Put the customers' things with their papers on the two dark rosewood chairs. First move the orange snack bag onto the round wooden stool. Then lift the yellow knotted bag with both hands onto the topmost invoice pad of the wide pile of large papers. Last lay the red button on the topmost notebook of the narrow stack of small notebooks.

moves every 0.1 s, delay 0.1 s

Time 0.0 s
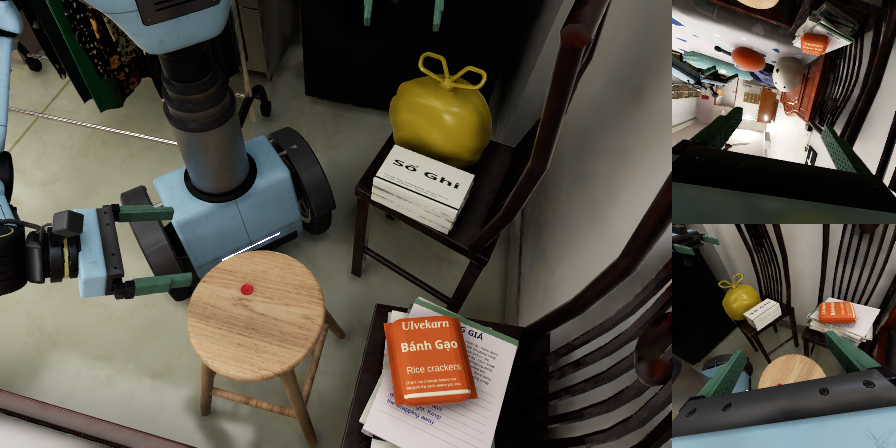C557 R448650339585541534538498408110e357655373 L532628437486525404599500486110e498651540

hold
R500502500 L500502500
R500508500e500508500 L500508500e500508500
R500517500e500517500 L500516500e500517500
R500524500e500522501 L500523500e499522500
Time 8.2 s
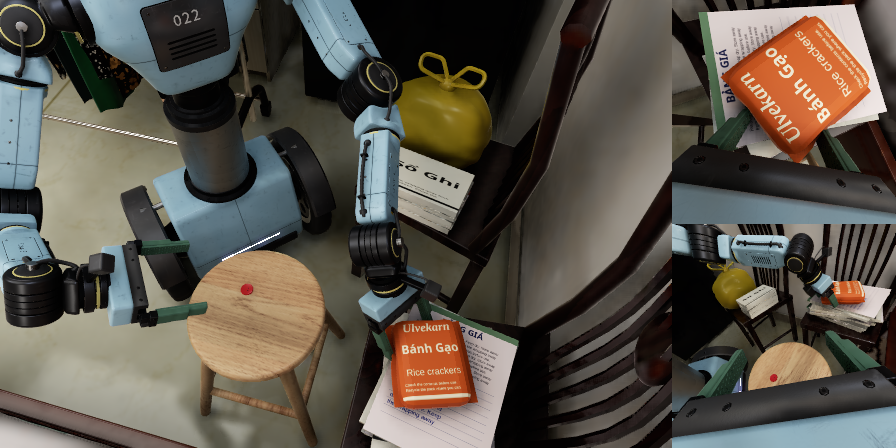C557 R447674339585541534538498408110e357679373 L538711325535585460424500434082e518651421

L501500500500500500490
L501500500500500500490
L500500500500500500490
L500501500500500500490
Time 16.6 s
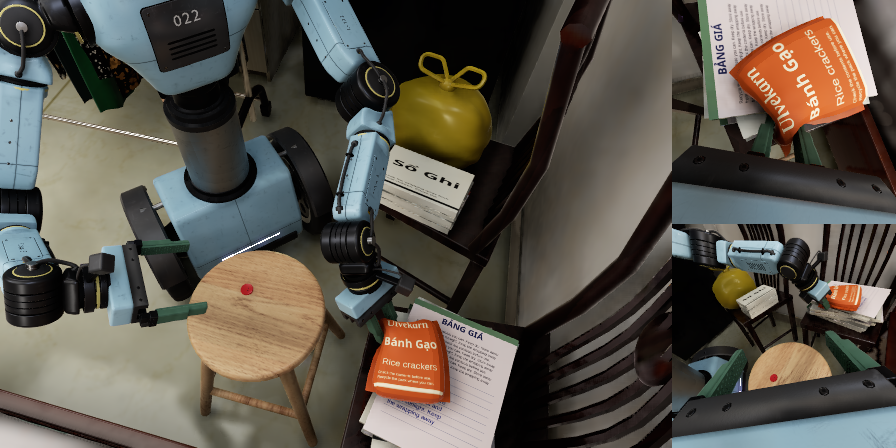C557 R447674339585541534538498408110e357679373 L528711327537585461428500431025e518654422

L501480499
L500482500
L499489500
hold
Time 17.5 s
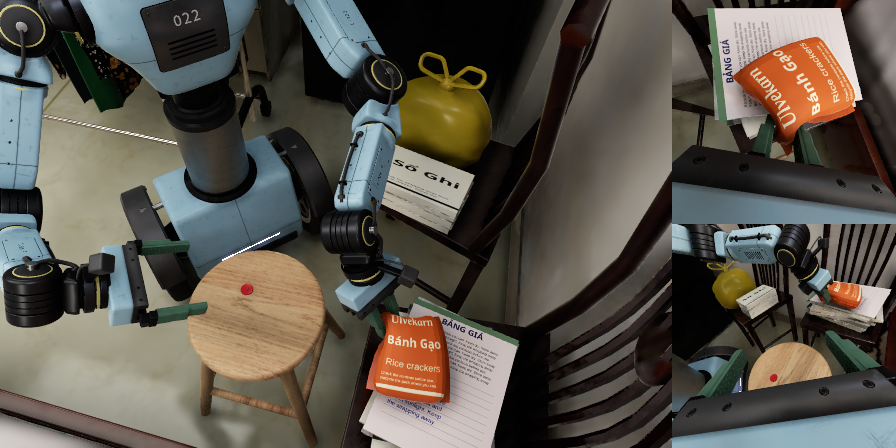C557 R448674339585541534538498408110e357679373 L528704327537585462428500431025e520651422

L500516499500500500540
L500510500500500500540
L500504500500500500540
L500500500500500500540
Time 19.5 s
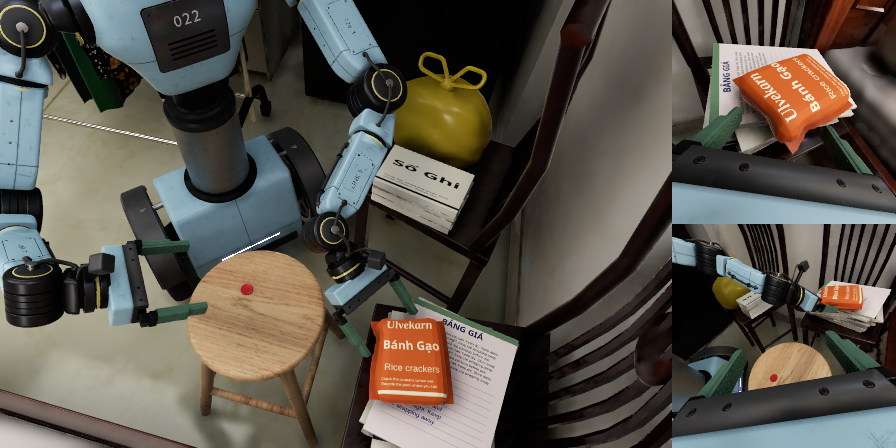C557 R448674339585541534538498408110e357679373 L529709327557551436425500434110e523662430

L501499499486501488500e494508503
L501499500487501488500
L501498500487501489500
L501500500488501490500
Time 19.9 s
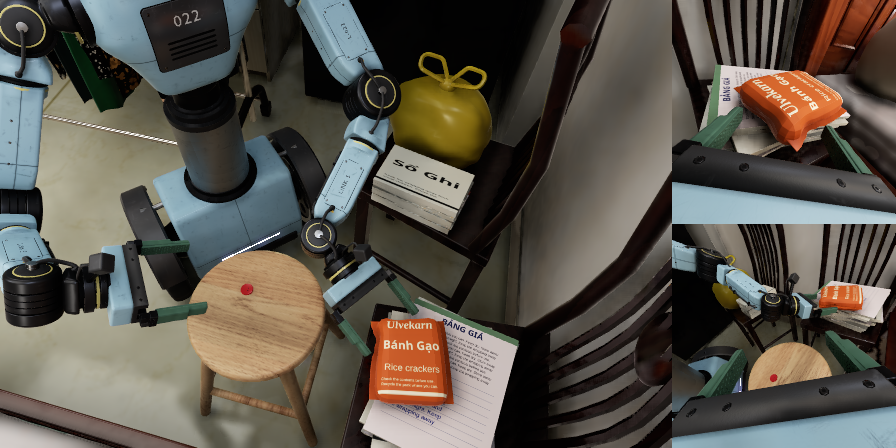C557 R447674339585541534538498408110e357679373 L530708326563526427424500435110e520666432

L501500500489501490500
L501500500491501492500
L500501500494501495500
hold
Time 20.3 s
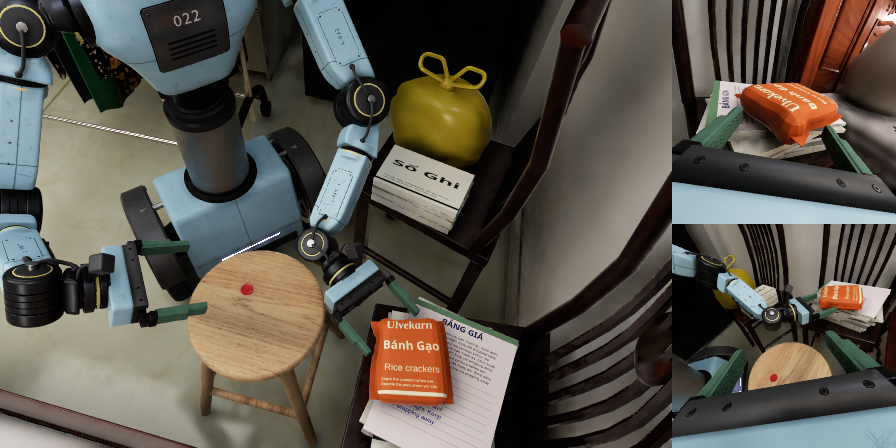C557 R448674339585541534538498408110e357679373 L530708327563505423423500437110e516670432

hold
hold
L502500497
L502500494
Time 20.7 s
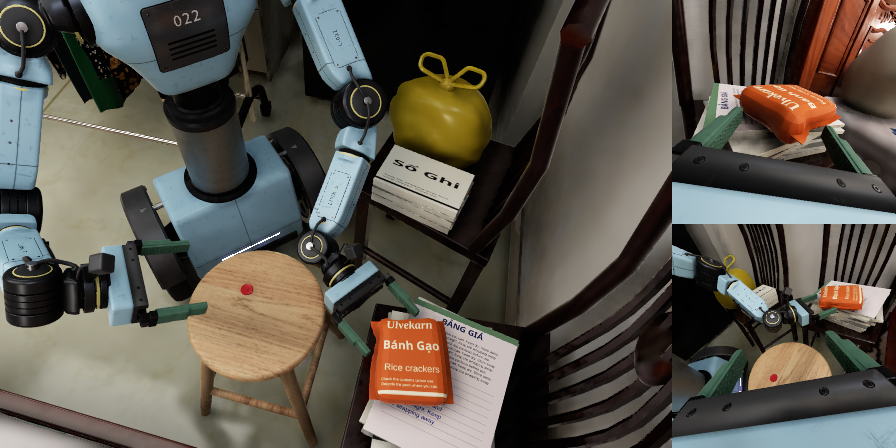C557 R447674339585541534538498408110e357679373 L530708326563502422422500437110e515670431

L502501492500499500500
L501501493
hold
L501500499
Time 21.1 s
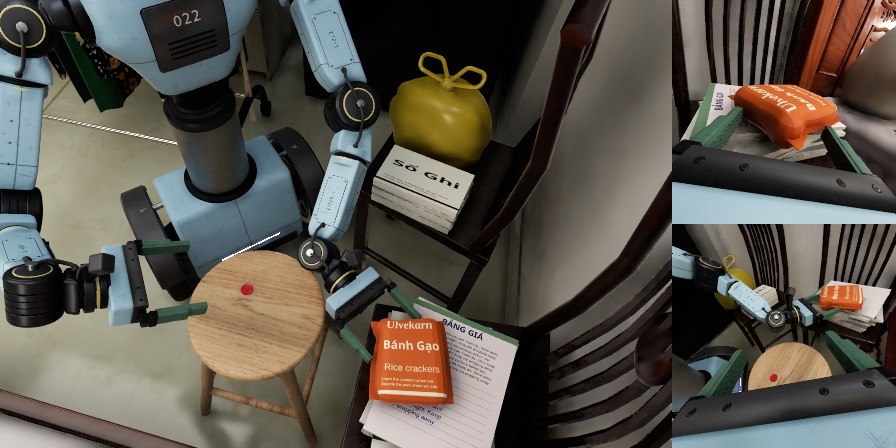C557 R448674339585541534538498408110e357679373 L530708323564502423423500436110e511670429

L501500500500500500460
L500500500500500500460
L500500500500500500460
L500500500500500500460
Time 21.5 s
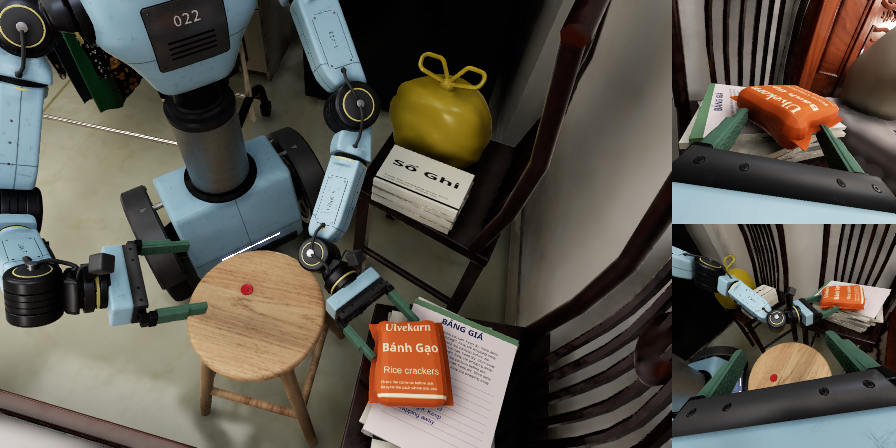C557 R448674339585541534538498408110e357679373 L531708323564502423423500436096e511669429

L500500500500500500490
L500500500500500500490
L500500500500500500490
L500500500500500500460
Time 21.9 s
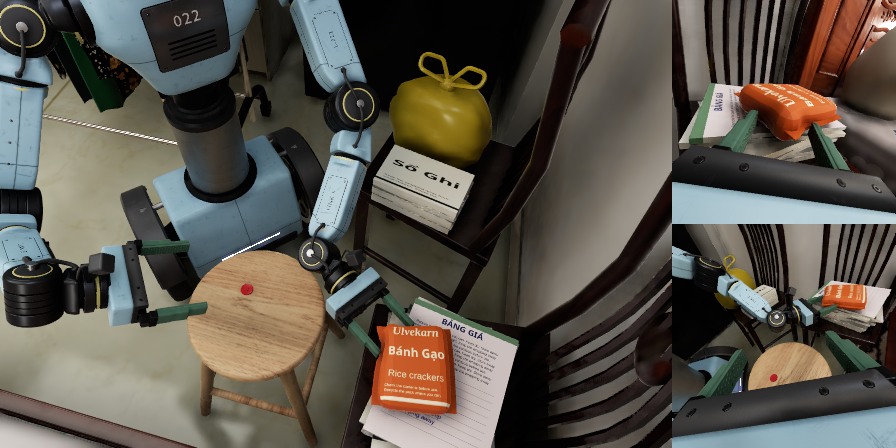C557 R448674339585541534538498408110e357679373 L531708323564502423423500436064e511669429

L500500500500500500490
L500500500500500500490
L500500500500500500490
L500501500500500500490
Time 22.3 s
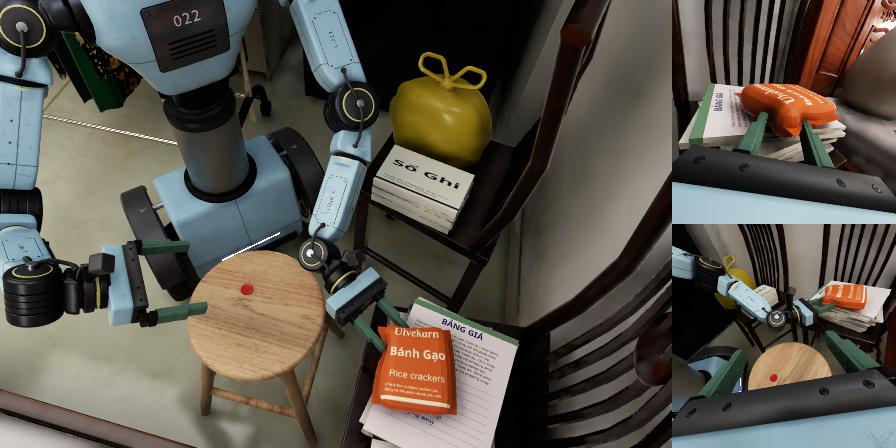C557 R448674339585541534538498408110e357679373 L531708323564502423423500436038e511669429

L500501500500500500490
hold
hold
hold
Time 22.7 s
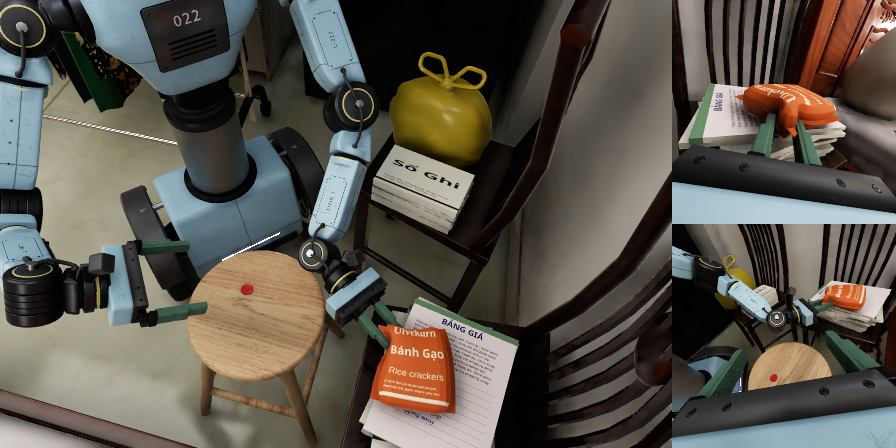C557 R447674339585541534538498408110e357679373 L531708323564502423423500436025e511670429

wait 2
L501497500503500502500
L501493500506500505500
L501487499508500507500
L500483498510500509500
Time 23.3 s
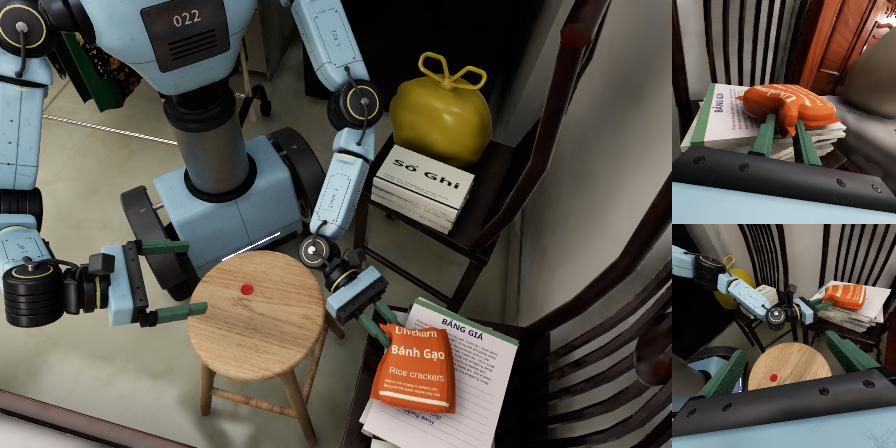C557 R448674339585541534538498408110e357679373 L531707323564507423423500436025e514669430

L501480498512500511500e522481501
L501480498514501511500
L502481498514501511500
L502482498514500511500
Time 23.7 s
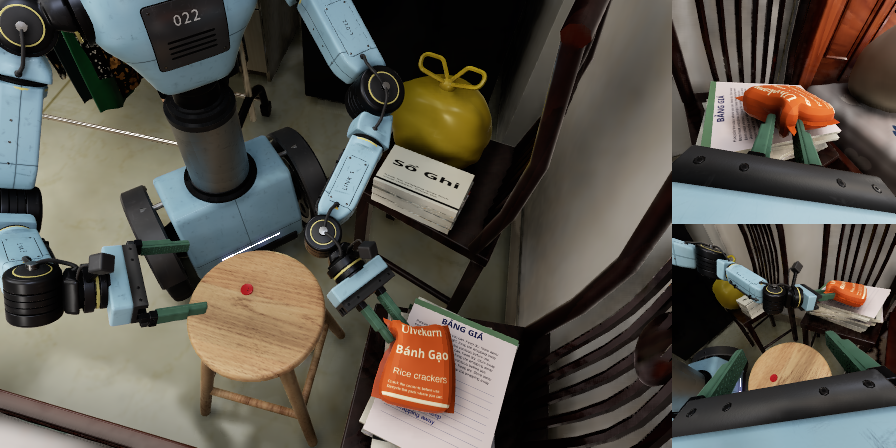C557 R448673339585541534538498408110e357679373 L531699323561529426423500436025e523662431

L501482497514500512500
L501482498514500512500
L501483499514500512500
L500484499514500511500
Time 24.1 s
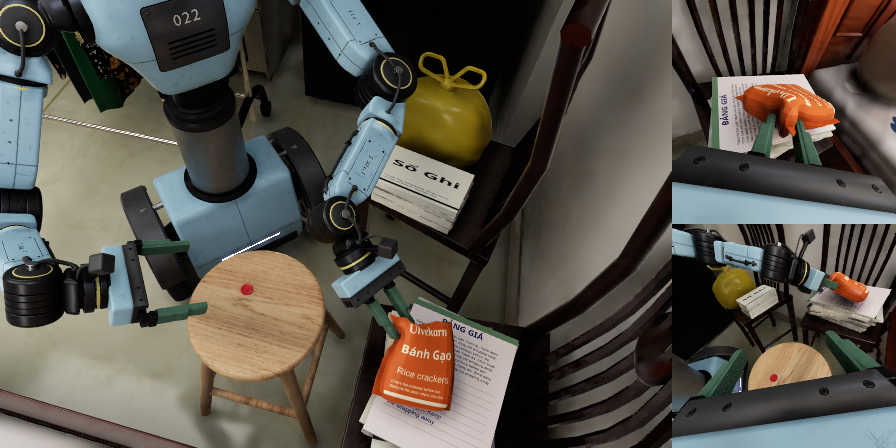C557 R448674339585541534538498408110e357679373 L532692322554554435423500436025e527653428

L500484499514501511500
L500484500514500512500
L499484500514500512500
L498484500514500512500
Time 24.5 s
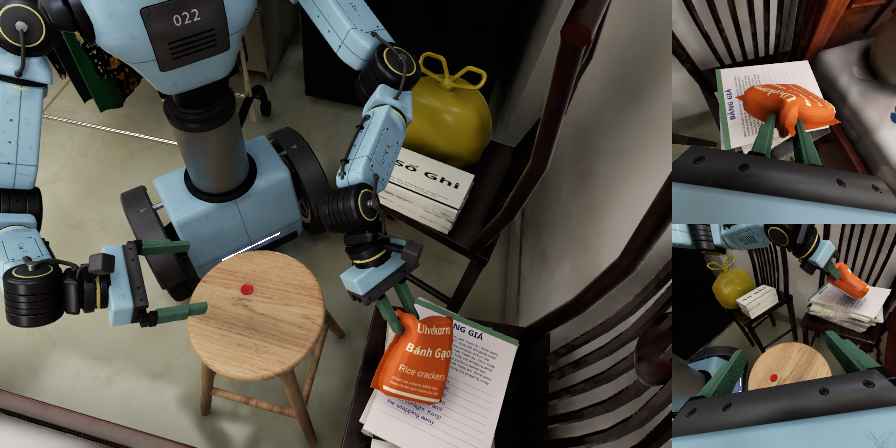C557 R448674339585541534538498408110e357679373 L532685322545572446423500436025e526645423

L499483501513500511500
L499482501511500509500
L499486501508500507500
L499490501506500505500
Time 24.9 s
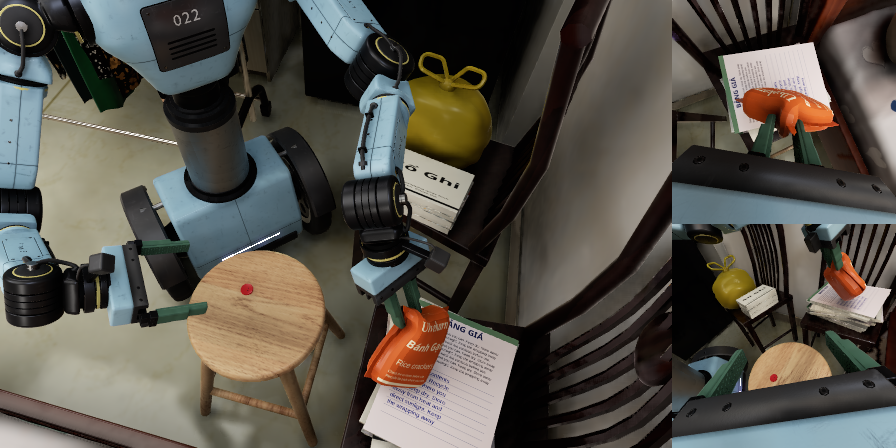C557 R448674339585541534538498408110e357679373 L532677322530588464423500436025e520635416

hold
hold
hold
hold
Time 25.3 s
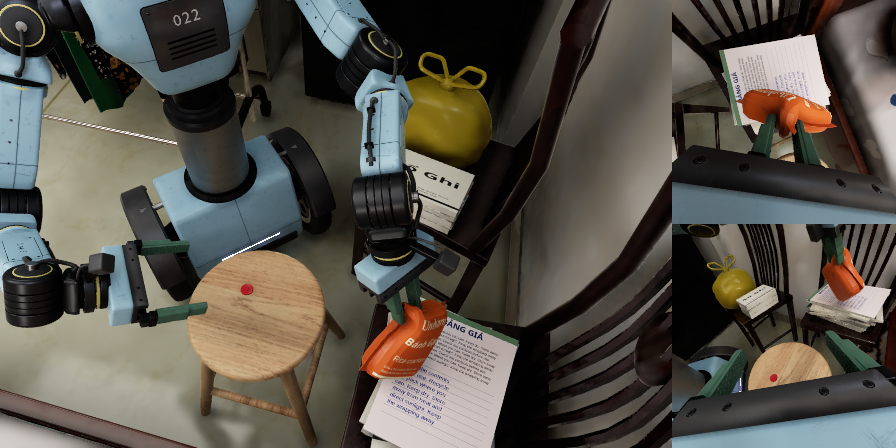C557 R448674339585541534538498408110e357679373 L531675322526592469423500436025e518632414

L500499500
hold
L499498500500501500500
L493492501500503500500
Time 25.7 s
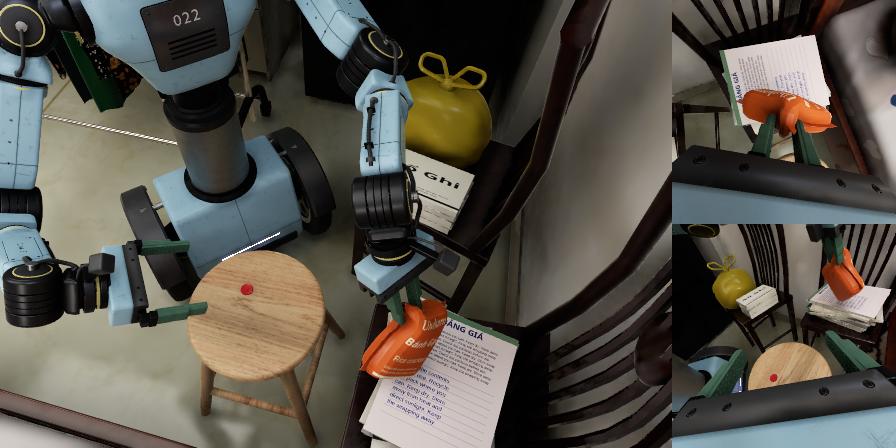C557 R448674339585541534538498408110e357679373 L531675322526591469423500436025e518632414

L484488501499506500500
L475490501499510500500e507500503
L469496501500514500500e506501504
L465500501499517499500
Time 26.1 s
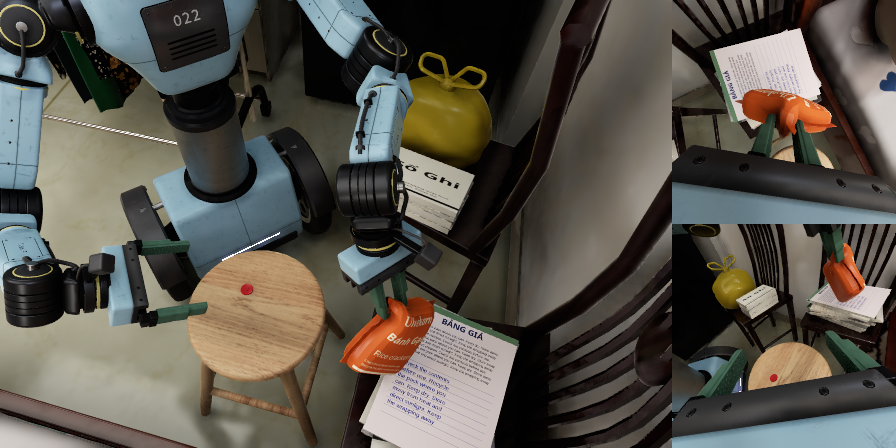C557 R448674339585541534538498408110e357679373 L525671323523591466418500443025e520632415

L462503502499519499500
L461506502499519500500
L461509502499518500500
L460515503499517500500
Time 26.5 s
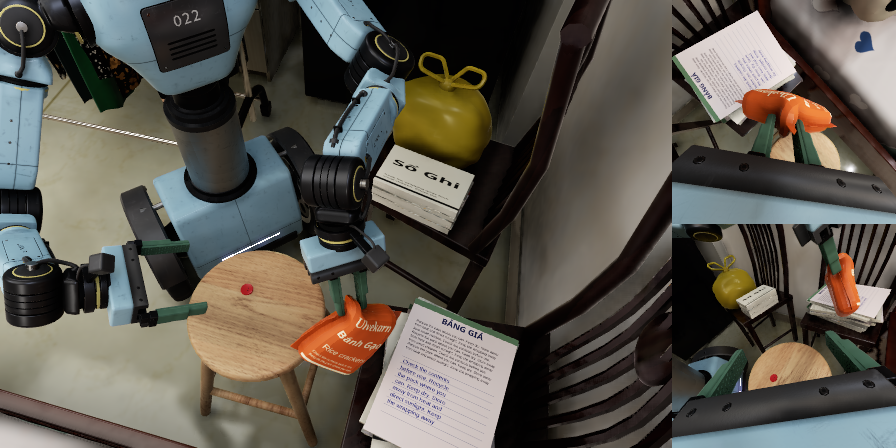C557 R448674339585541534538498408110e357679373 L507673323513591460404500470025e521635417

L459521503499516500500
L460525504499515500500
L461526504500515501500
L462526504500515501500
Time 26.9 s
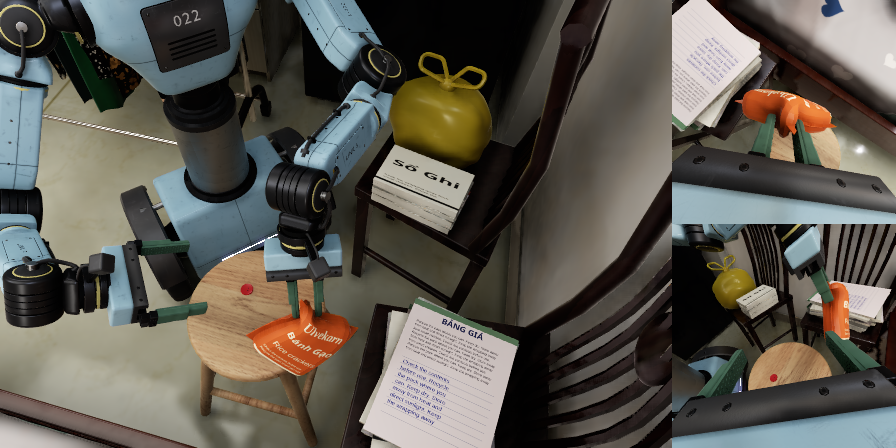C557 R448674339585541534538498408110e357679373 L490682325503590457400500494025e519642417

L462526504499515500500
L467524507499513500500
L475521509499511501500
L486517514497506501500e508512510
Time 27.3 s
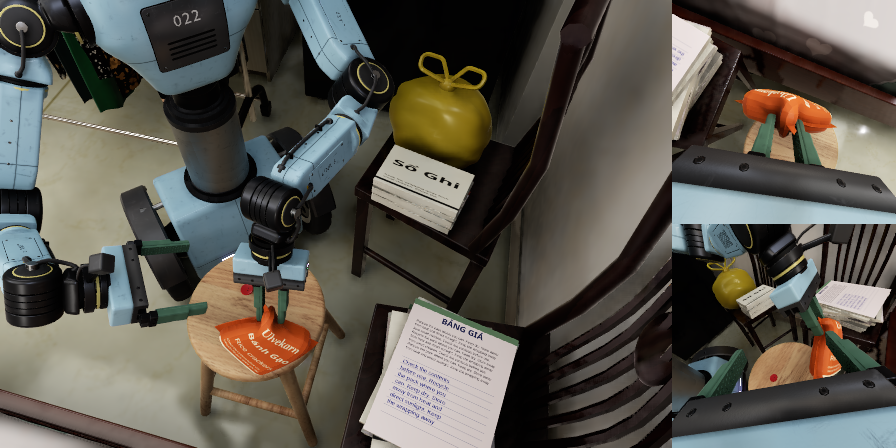C557 R447674339585541534538498408110e357679373 L475693327494590457401500514025e514649417

L496514518496502501500
L502511519495500501500
L503511518493500501500
L504510518489500502500
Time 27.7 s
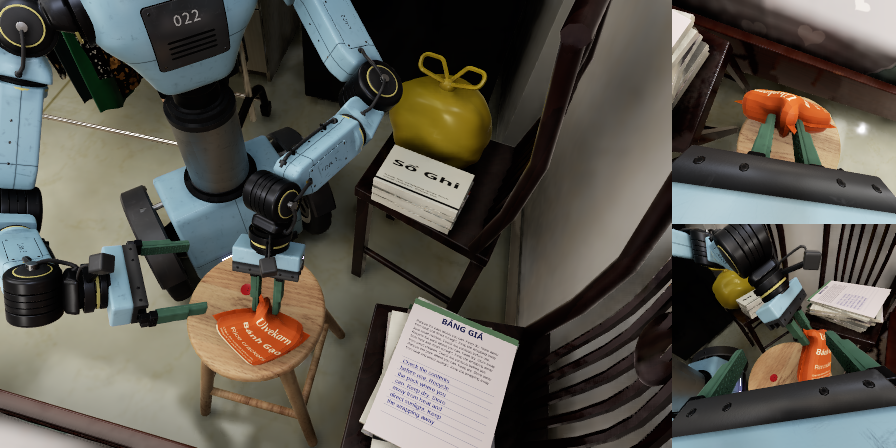C557 R447674339585541534538498408110e357679373 L473699335491587451402500518025e519654423

L504510518485500503500
L504511518483500503500
L503512517482499503500
L503513515481499504500
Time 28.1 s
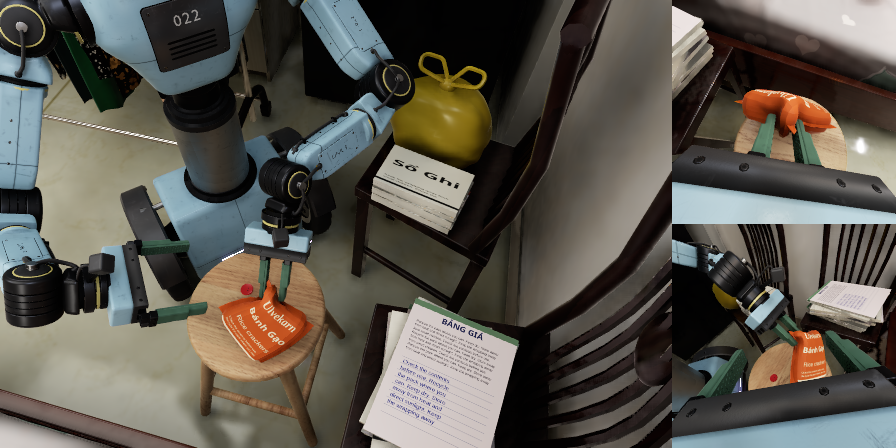C557 R447674339585541534538498408110e357679373 L475704342488574433402500518025e527664436

L503514514481500504500
L503516513481500503500
L503518512481499503500
L503521511481499503500
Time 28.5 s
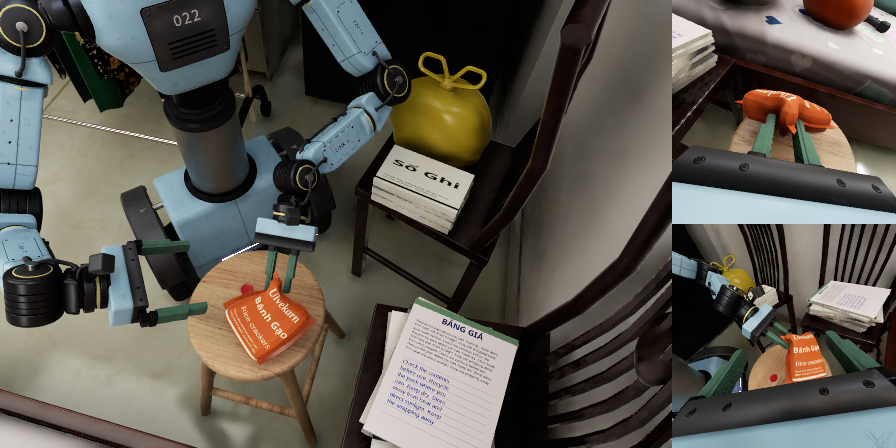C557 R448674339585541534538498408110e357679373 L476711348484552416402500518025e529676453

L504522510482500503500
L503522508485500502500
L502523507488500501500
L502524506491499501500
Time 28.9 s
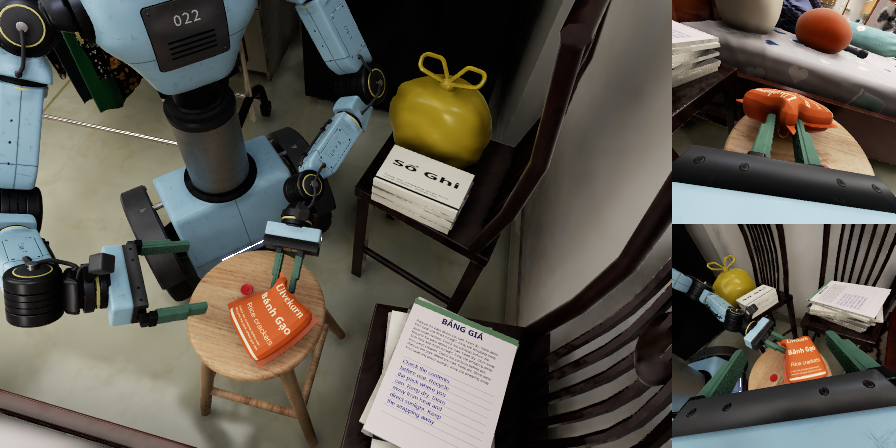C557 R448674339585541534538498408110e357679373 L477720352482530406402499519025e519689470

L502524506493499501500
L502520504495500500500
L501516503497500500500
L501508501
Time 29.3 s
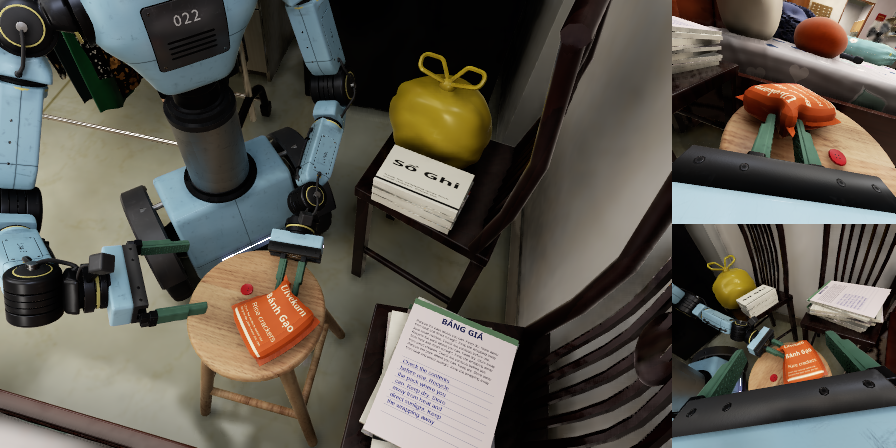C557 R448674339585541534538498408110e357679373 L477730355482521404402500519025e502697478

L500503500500499500540
L500500499501499500540
L499500500501500500540
L500499500500500500538
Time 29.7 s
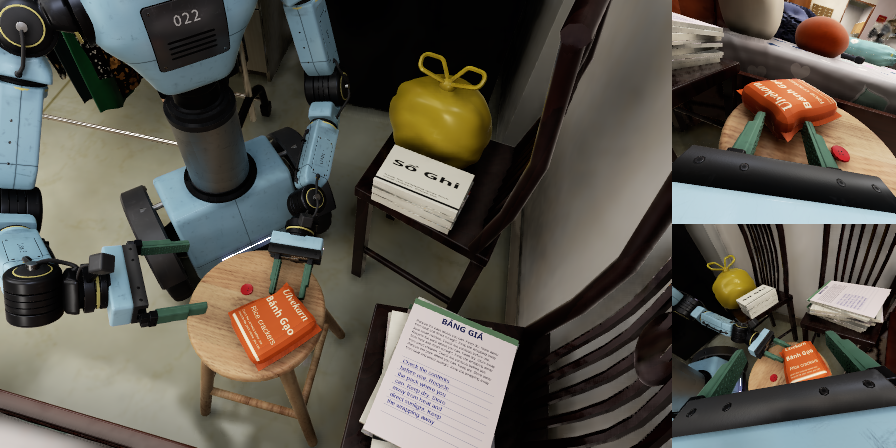C557 R447674339585541534538498408110e357679373 L477731355482521404402500518059e499698479

hold
hold
hold
hold
R501499503503499499500 L501492506
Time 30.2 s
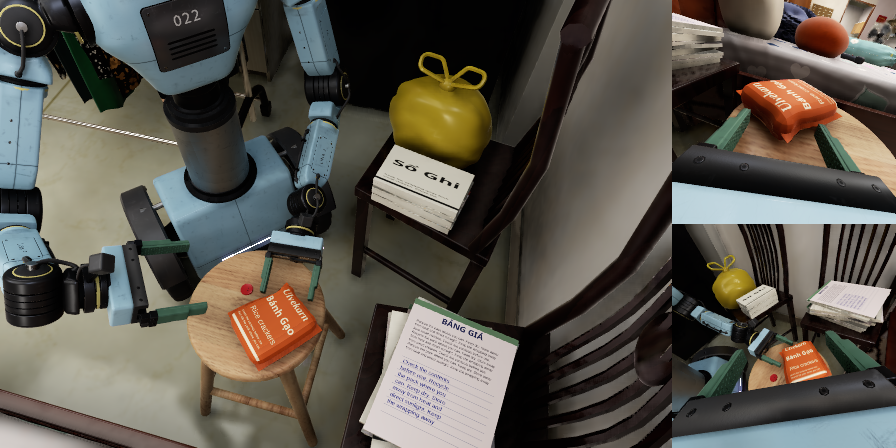C557 R447674339585541534538498408110e357679373 L477731355482521404402500518090e499698479

R503498507507498497497 L502484512
R506496512511497496500 L503475515500501500497
R507495515514496495500 L503467516500500500494e536488512
R508494517516495495500 L508460518499498499500
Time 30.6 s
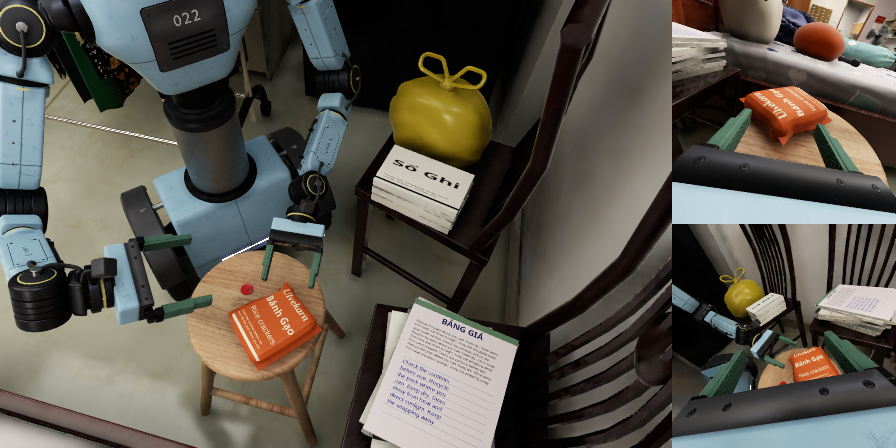C557 R449672342585533541541507409107e359680374 L478723360482521404402500518084e506696483

R510494517517495495495 L516459521498497498495
R512494517518495495500 L528465524497493498500
R513494517518495496497 L538474527496490498496
R514492517518495496500 L544478527497488501500
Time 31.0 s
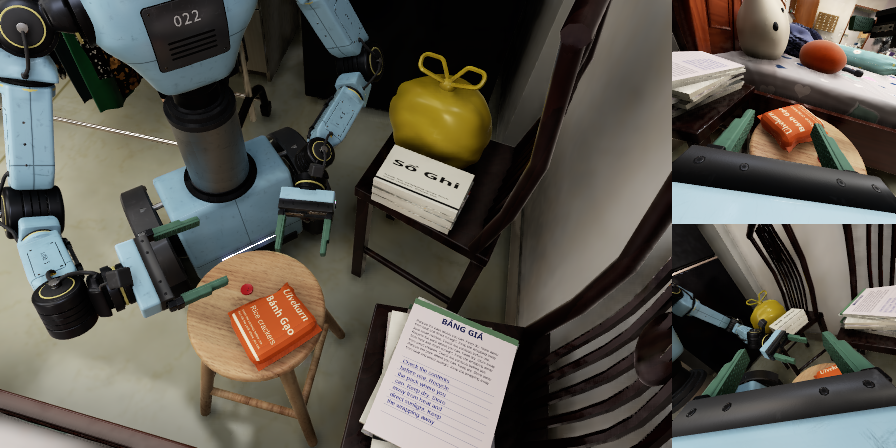C557 R454670349583514553549526417099e364683376 L487707369491519402401502510075e519690491

R515492516518495497497 L547479525498486505496e503491532
R517493516518495498500 L547480522499486509500
R518493516518495499497 L547480520500486511497
R520492517518495499500 L546479519501487512500
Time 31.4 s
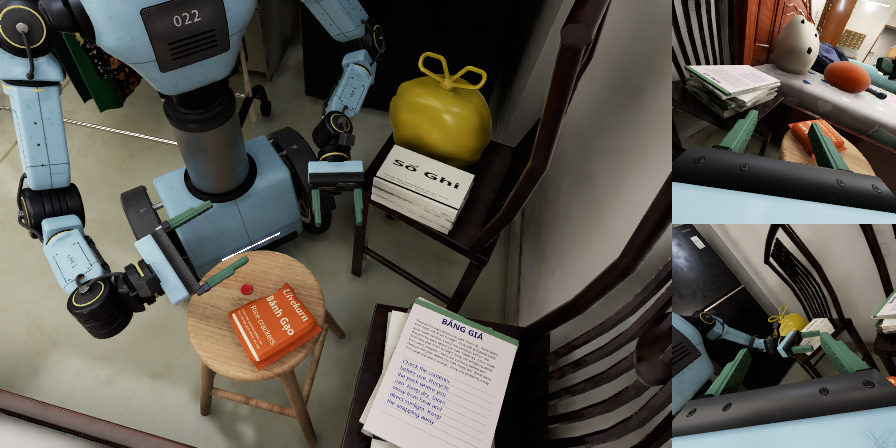C557 R461666356579495561556545430093e371686379 L508698380508517402401494491068e521686505

R521493517518494500496 L544478519502488513495
R522493517518494501500 L544478520503490514500e528470516
R522494518518494501496 L543477520504491515497
R523495520518494502500 L541476522504492514500
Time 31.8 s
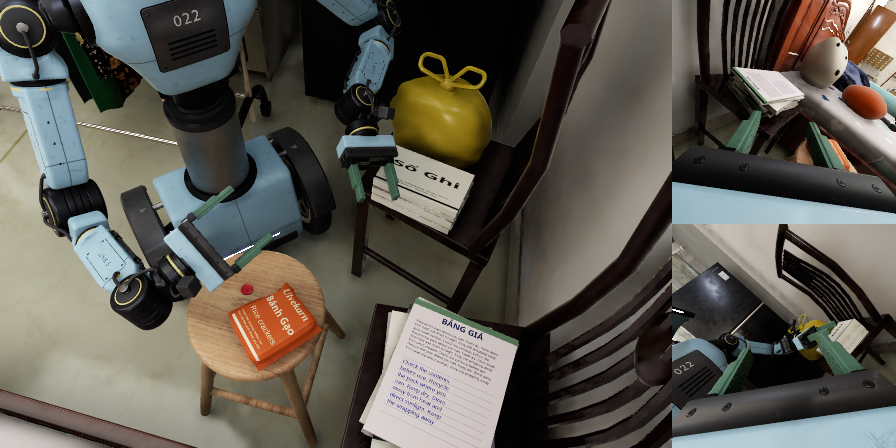C557 R470663364574478564561561450085e379688382 L527689388521524405407475473060e530677513

R525495521517494503495 L539475523505493514495
R526495521517494504500e521505515 L538475524505494513500
R525496522516494505495 L536475525505495512496
R520498519513495504500 L528480521504497509500
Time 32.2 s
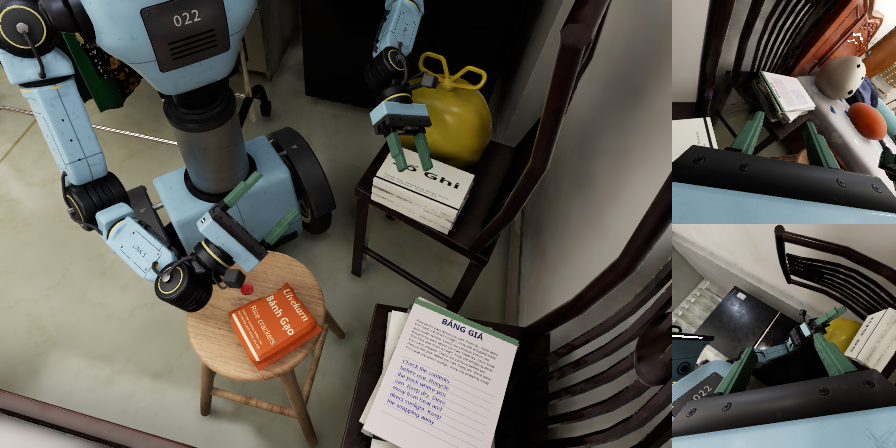C557 R481661373569464563562574474075e388691388 L545678399525535410417459462051e543655521

R516498515510496503500 L519484515503499507500
R514499513508496503500 L516487513503499506500
R514499514507496504495 L517487514503499505496e493489515
R516500517509496505500 L520485517503500505500e487499520
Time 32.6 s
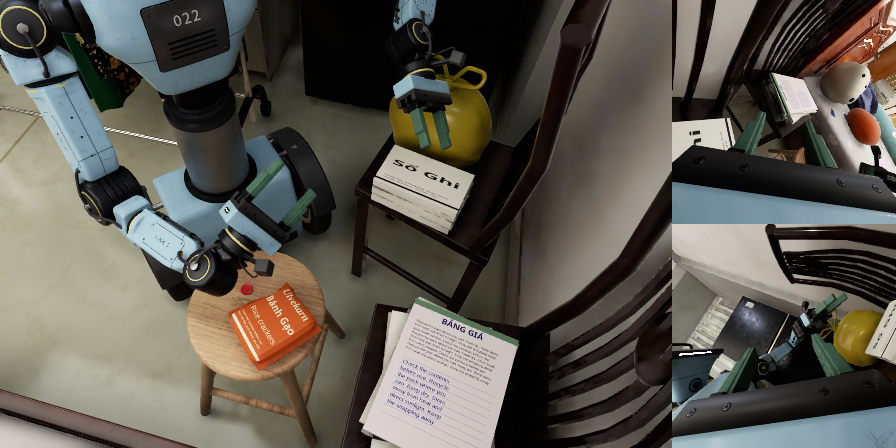C557 R488660379567459562559580490070e393692392 L554671406522542412423452458047e547634526

R519501521510495506500 L523482521503500506500
R521501523510495506494 L524481524504500506496
R522502525510495507500 L524481526504500506500e485500518
R522503528510494508500 L524480527504500507500e485511514
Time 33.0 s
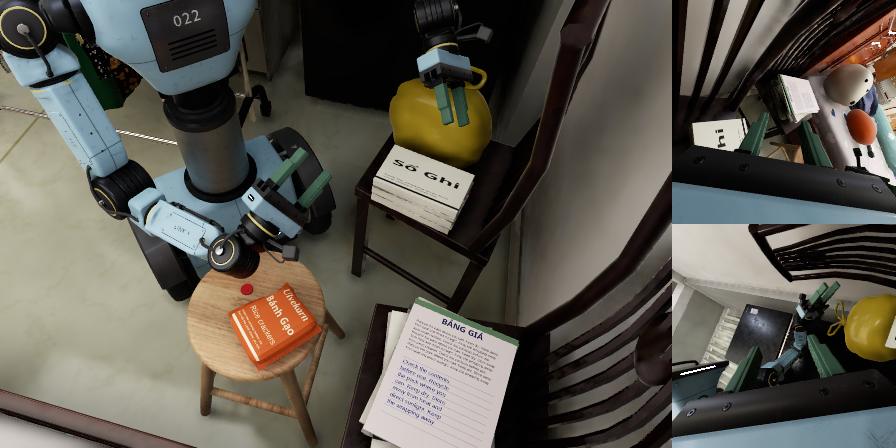C557 R496660388566455560552585506064e398692396 L563664415518549415427448455043e542632535

R523503532511494510494 L524480531504502508496e485521510
R526505537511493512500 L525480536504503509500e486527506
R527507543510493513493 L525482541504504509497e490524501
R526510546509493515500 L524486544505506510500
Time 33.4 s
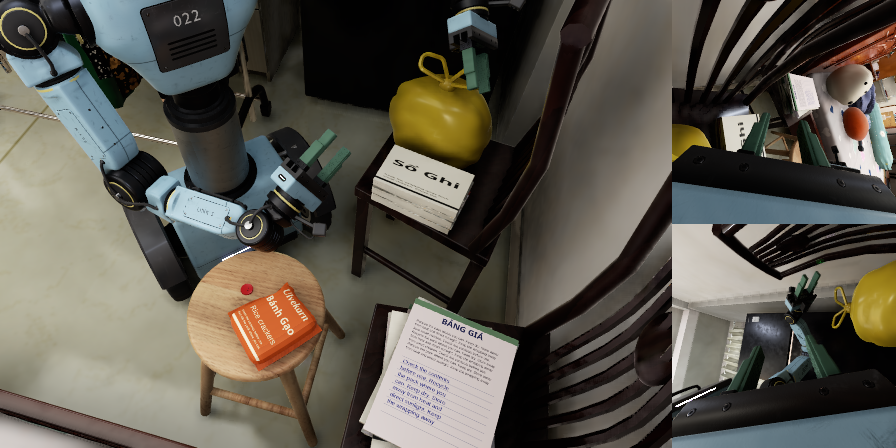C557 R507662403567456560537589525051e403693402 L574655430509555417433442453036e536640540

R524511549508494516493 L521491546504507511500
R523512550506495517500 L518498548502507513500
R520514551504497518493e503502514 L513508547501508514500
R516515550502498519500e501502511 L508518544500508515500
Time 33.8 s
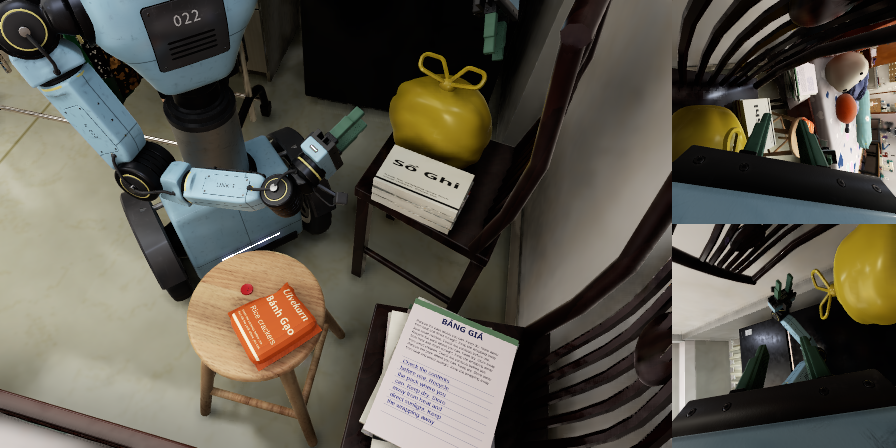C557 R517667424571465561513592537037e406693408 L582653450491558419440432458036e533644540

R512514548501499519500 L504525539499507515500
R509515545499501519500 L500529531498506515500
R505514540497503519500 L498526522498505512500
R501510533496505518500e499499493 L498520515499504509500
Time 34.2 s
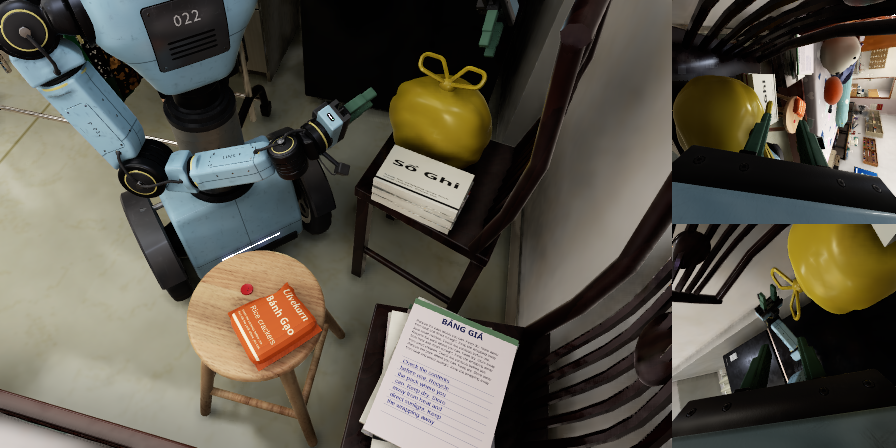C557 R522673445578486561487592538037e406694411 L583663465470552420452419466036e532646540

R497507526495506516500e498502507 L498512509499502505500
R494504518495508514500 L499506504
R494501510495509512500
R495500504496507509500
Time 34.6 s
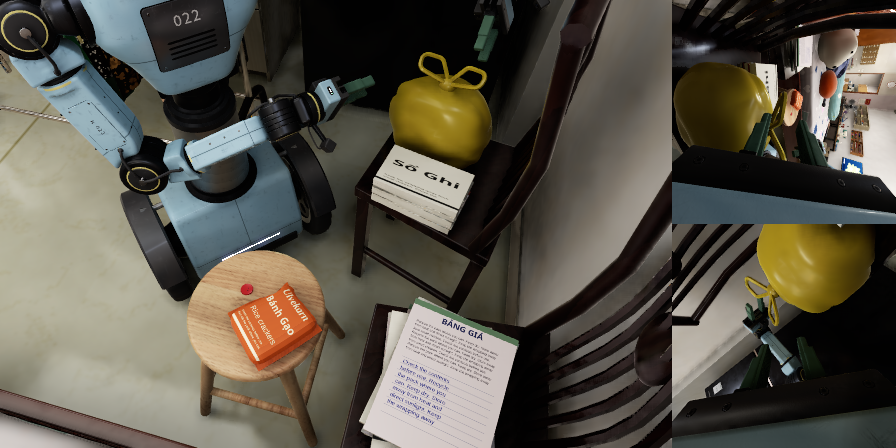C557 R521675455584507553471589534037e405694413 L582668468465548420456416469036e532647539

R497500502497505505500
hold
hold
hold
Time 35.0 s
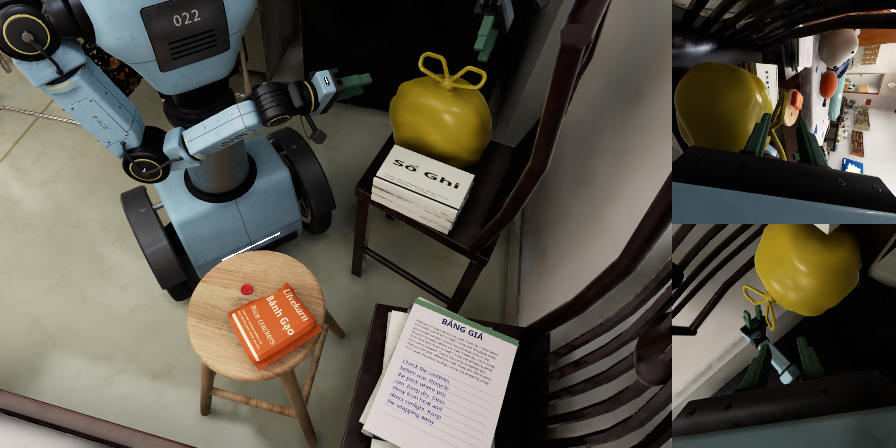C557 R519675456587515547467588533037e404696422 L582668468465548420456416468036e532647539

L496504496501501500500
L492509492501502500500
L491511490501502500500
L492511489e499500501
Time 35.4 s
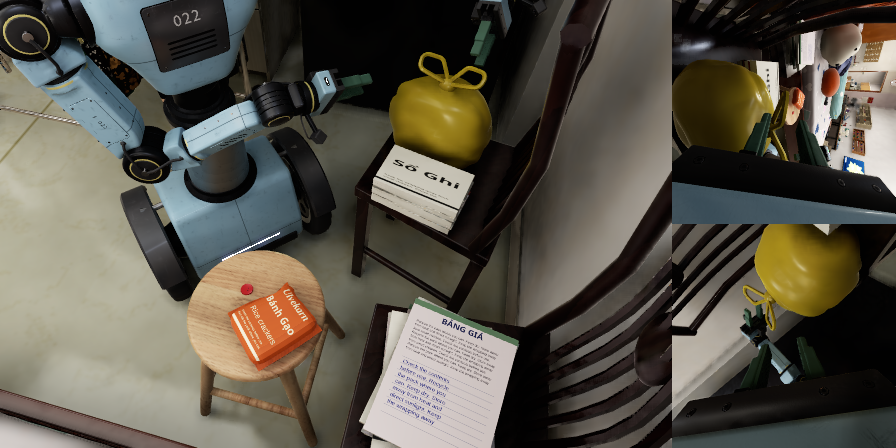C557 R520675456587515548467589533037e404696422 L580670466463549421456416468036e532648539

L493510488
L494508488
L495507489
L495506490
